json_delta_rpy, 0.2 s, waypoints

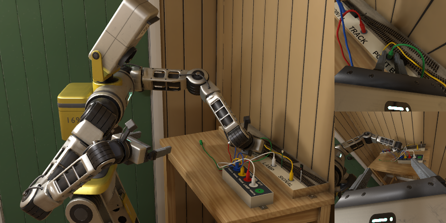R 223 -280 280, 55 82 -18, 81 -57 -14, 110. L 582 164 53, 41 72 -56, 87 -50 0, 23. Base. Camera 393 -1587 872, -9 93 -35, 100 8 -3

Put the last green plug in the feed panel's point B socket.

{"right": {"position": {"x": 0.1, "y": 0.2, "z": 0.2}}, "left": {"position": {"x": -16.1, "y": -15.0, "z": 27.2}, "rotation": {"roll": 0.9, "pitch": -0.4, "yaw": 0.1}}, "base": {"forward": -0.2, "left": 0.0, "turn_left": 0.0}}
